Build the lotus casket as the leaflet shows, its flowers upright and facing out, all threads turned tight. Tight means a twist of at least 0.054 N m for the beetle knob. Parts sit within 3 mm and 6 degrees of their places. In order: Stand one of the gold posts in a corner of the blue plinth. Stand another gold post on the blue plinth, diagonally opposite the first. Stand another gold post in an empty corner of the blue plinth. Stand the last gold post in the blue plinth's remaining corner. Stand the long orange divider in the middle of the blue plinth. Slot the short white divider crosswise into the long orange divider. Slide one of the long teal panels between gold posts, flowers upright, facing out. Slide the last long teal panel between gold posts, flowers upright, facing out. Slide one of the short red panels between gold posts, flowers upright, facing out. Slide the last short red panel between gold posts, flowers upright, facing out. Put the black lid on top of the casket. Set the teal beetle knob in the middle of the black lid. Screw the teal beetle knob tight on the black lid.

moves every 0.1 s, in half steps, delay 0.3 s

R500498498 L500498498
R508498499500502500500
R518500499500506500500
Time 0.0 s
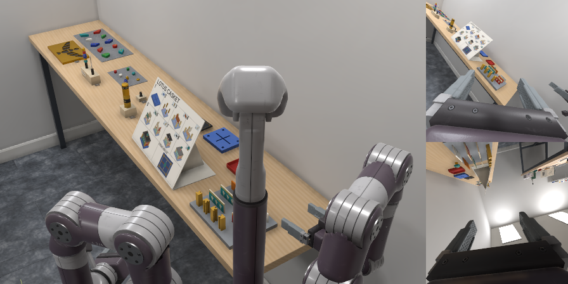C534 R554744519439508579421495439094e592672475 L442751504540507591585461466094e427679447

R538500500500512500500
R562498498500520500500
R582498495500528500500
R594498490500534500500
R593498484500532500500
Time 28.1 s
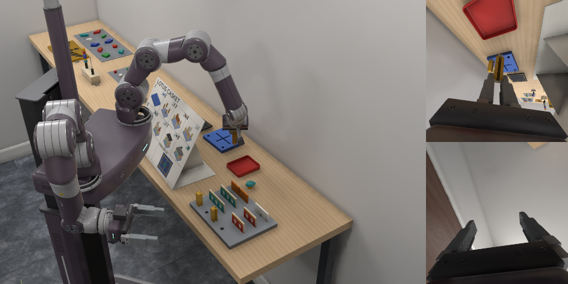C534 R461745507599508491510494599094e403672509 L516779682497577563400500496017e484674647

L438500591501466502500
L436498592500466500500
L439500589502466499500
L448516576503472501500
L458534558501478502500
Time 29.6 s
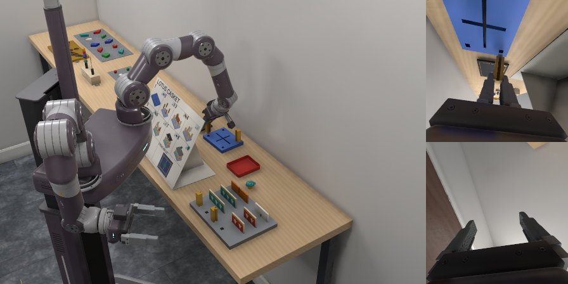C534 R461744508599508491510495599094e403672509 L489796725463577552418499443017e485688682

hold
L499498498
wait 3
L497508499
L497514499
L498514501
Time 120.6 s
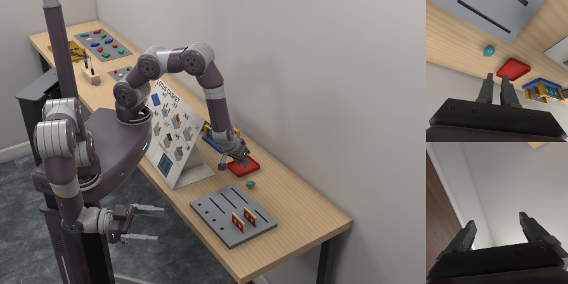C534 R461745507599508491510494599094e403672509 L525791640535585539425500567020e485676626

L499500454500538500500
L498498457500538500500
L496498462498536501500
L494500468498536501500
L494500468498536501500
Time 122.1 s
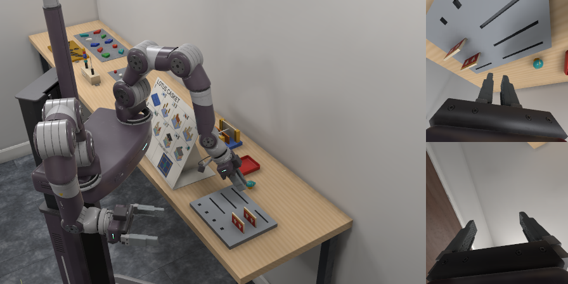C534 R461745507599508491510494599094e403672509 L523791606550586490521500598020e476675622

L490498467498536501500
L490498467498536501500
L490498467498538501500
L488500464500538500500
L488504459500536500500
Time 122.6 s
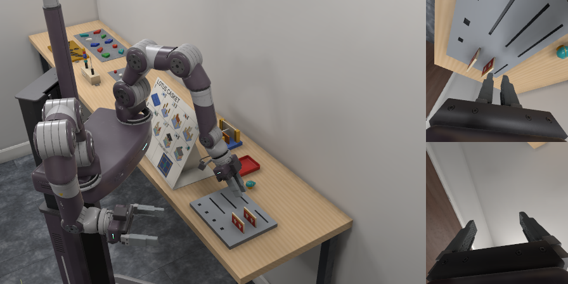C534 R461745507599508491510494599094e403672509 L520791597543586473553500585020e476676623

L491510449498534501500
L493514446498532501500
L496514451500526500500
L494510463500518500500
L496504482
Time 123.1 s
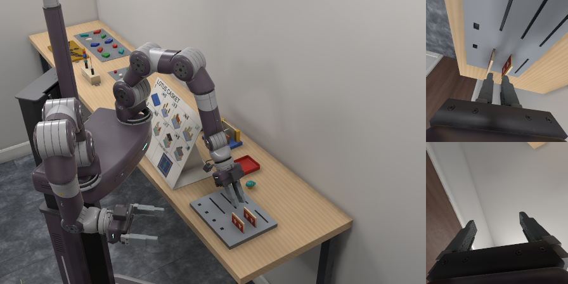C534 R461745507599508491510494599094e403672509 L518793584531587461578500562020e478678620

L498500496
hold
L499498503
hold
hold
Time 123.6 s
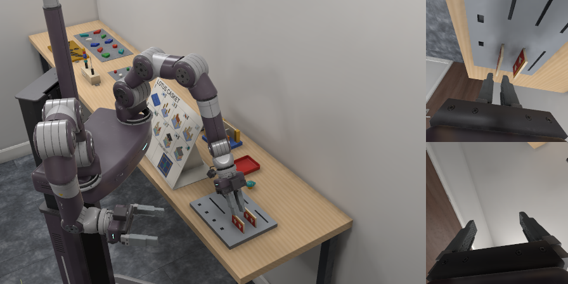C534 R461745507599508491510494599094e403672509 L518795577527587458584500554020e480681616

hold
L498498505
hold
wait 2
L503512497
L506528493
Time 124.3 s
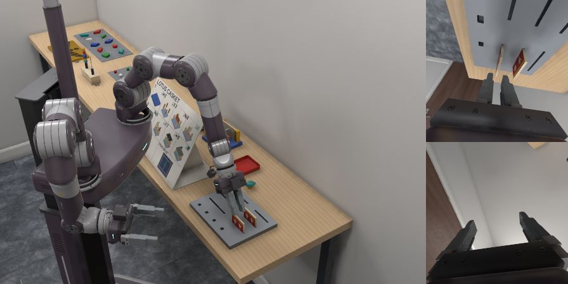C534 R461745507599508491510494599094e403672509 L518795578527587458584500554020e480681616

L506532493
L503530497
L502520499499500498500
L500510500
hold
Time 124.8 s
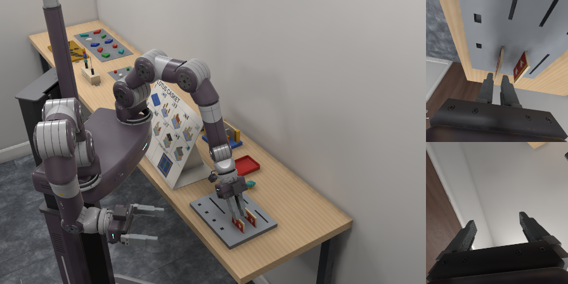C534 R461745507599508491510494599094e403672509 L519800576527587458584500554020e482686615

hold
hold
L499498503500500500480
hold
hold
hold
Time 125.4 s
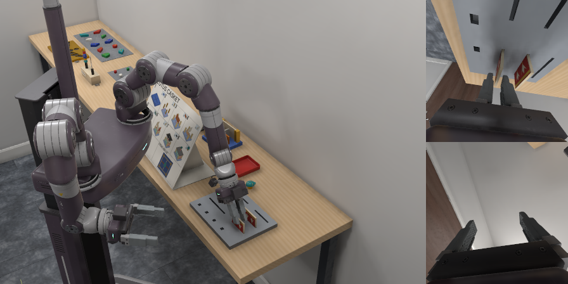C534 R461745507599508491510494599094e403672509 L519804576527586458584499554020e482689614

hold
hold
L499486503
L499468503
L499448503
L500432504
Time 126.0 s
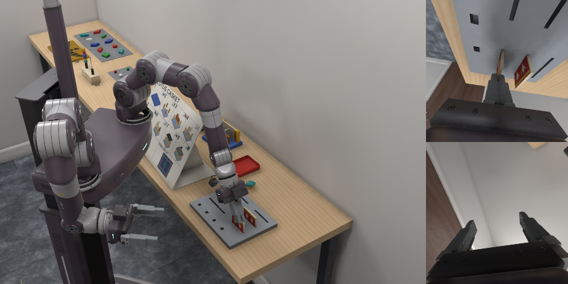C534 R461745507599508491510494599094e403672509 L519803576527587458584500554004e482689614

L502422514500496500500
L511422530500490500500
L524446559501480497500
L536476587503470497500
L544492599505466496500
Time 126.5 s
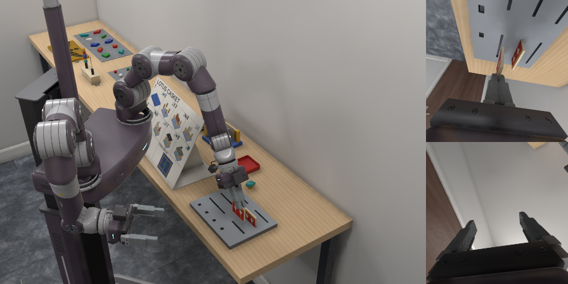C534 R461745507599508491510494599094e403672509 L520787578529586459583499556004e479676617

L545496600506466495500
L543498601506464495500
L541498602506464495500
L538498601505464496500
L533498604505464498500e497508538
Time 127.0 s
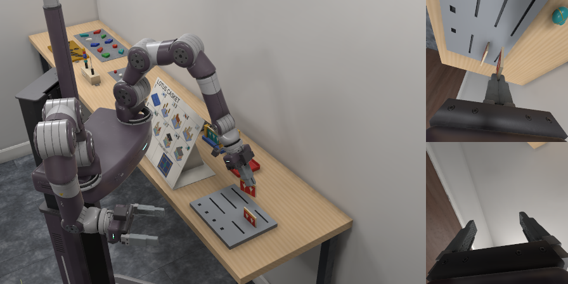C534 R461745507599508491510494599094e403672509 L530782601542586471564495576004e477670629

L527498604507464497500e500506535
Re500500504 L520498605507464497500e509498531
L512498606507462497500
L503500606508462499500
L494502605508464499500
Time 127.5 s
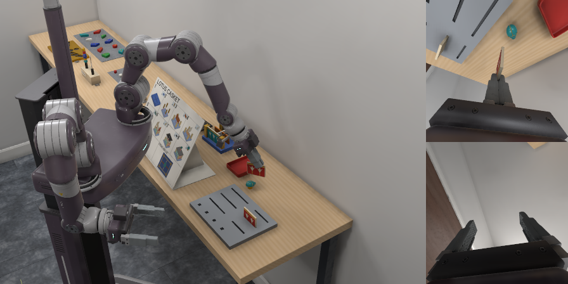C534 R461745507599508491510494599094e403672509 L539782628551586490536489593004e476672639

L489500603508464499500
L480498603508464499500
L473498602509464500500
L464500601507464501500
L460500601507464501500
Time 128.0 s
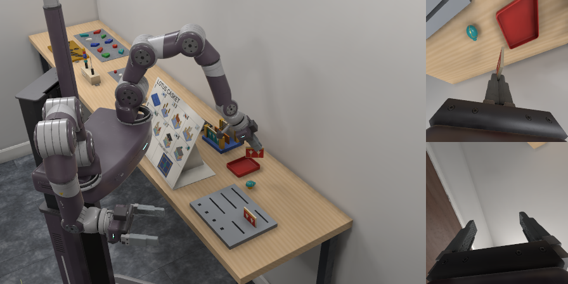C534 R461745507599508491510494599094e403672510 L539781655551585512503484599004e480670648

L455500601507464501500
L451500601507464501500
L451498601508464503500
L450498599508464503500
L455502590506466504500
